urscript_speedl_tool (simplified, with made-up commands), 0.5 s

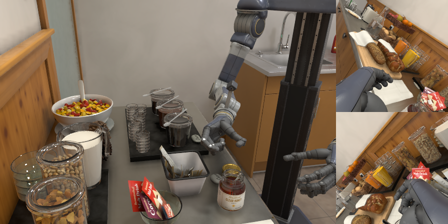R 161 387 636, 33 19 -92, -94 -2 -35, 34, tips 15 14 110, 15 82 112, 6 44 74, -10 40 66, -21 39 59. L 326 425 600, -97 26 5, 5 0 100, 88, tips 15 5 124, 21 -98 125, 4 -98 125, -13 -99 121, -28 -99 105. Camera 546, 0 41 91, 100 0 0

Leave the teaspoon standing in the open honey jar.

right: speedl(in_tool([0.132, -0.033, -0.082, 0.00, 0.00, 0.00]), a=5)
right: rq_move(159)
right: set_thumb([-0.001, -0.002, 0.001])
right: set_index([0.000, 0.000, 0.000])
right: set_middle([0.000, 0.000, 0.000])
right: set_ring([0.000, 0.000, 0.000])
right: set_little([0.000, 0.000, 0.000])
left: speedl(in_tool([0.000, 0.000, 0.000, 0.00, 0.00, 0.00]), a=5)
left: rq_move(21)
left: set_thumb([0.000, 0.000, 0.000])
left: set_index([0.000, 0.000, 0.000])
left: set_middle([0.000, 0.000, 0.000])
left: set_ring([0.000, 0.000, 0.000])
left: set_little([0.000, 0.000, 0.000])
